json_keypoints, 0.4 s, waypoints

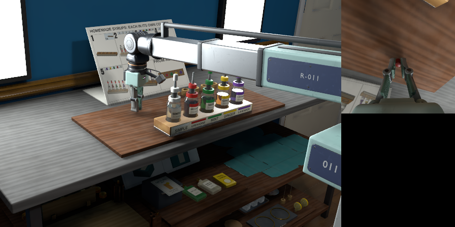R 111 -811 41, 0 0 -100, 92 40 0, 13. Base. Camera 900 277 588, -60 -69 -39, -77 64 5
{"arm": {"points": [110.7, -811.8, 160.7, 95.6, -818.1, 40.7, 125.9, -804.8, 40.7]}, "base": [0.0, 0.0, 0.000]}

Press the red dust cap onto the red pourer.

{"arm": {"points": [97.6, -788.3, 196.0, 88.5, -792.0, 76.0, 106.9, -783.9, 76.0]}}
